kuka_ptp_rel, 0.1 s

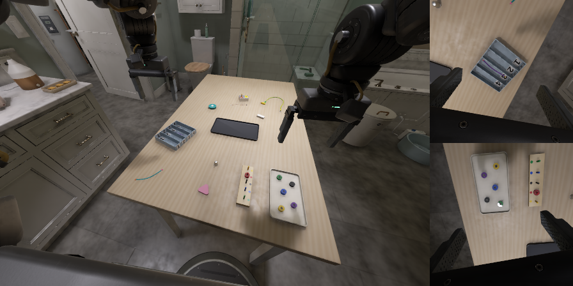R joints 162 13 -147 121 -30 46 -173, 418 -185 239, 0 0 -100, 0 100 0, 110. L joints 136 19 -132 79 -77 47 138, 574 267 248, 0 0 -100, 0 100 0, 110. Torso joints 588. Camera 131 9 486, 70 9 -71, 13 -99 0

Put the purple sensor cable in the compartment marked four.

; hold
